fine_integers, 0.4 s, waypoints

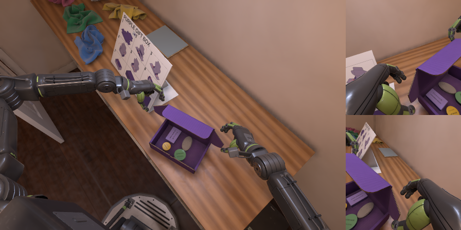R 533 -154 953, -5 40 -91, 93 36 10, 61, tips 15 9 124, 24 85 125, 6 85 125, -10 40 67, -22 39 59. L 531 163 956, -5 -41 -91, -93 34 -10, 61, tips 15 -9 124, 24 -85 125, 6 -85 125, -10 -40 66, -21 -39 59. Base. Camera 213 -116 1666, 39 23 -89, 51 -86 0
53346,-15376,95324,-15738,-23525,-4486,6065,1481,896,12421,2417,8462,12500,606,8459,12512,-968,4033,6682,-2158,3910,5927,53059,16326,95568,15980,-23353,4543,6112,1454,-894,12440,2383,-8514,12529,635,-8498,12545,-985,-3974,6641,-2101,-3923,5945,0,0,0

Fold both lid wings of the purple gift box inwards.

56703,-15979,96200,-12903,-28295,-2059,6087,1488,894,12422,2411,8451,12502,602,8479,12515,-983,4032,6715,-2116,3893,5863,56413,17050,96358,13208,-28147,1938,6133,1462,-874,12439,2387,-8491,12529,631,-8518,12548,-987,-3974,6646,-2161,-3921,5990,4,-6,-1
